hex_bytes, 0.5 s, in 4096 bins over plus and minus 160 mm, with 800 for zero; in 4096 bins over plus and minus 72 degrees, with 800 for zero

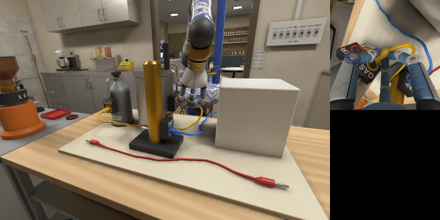R 95 181 572, -3 92 40, -22 38 -90, 12, tips 0 -18 147, 8 9 145, -10 6 145. Base. Camera 1114, -1 34 94, 100 4 0

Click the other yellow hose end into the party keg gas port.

81682F86D8077F87CDFEE800800800800800800800800800800800800
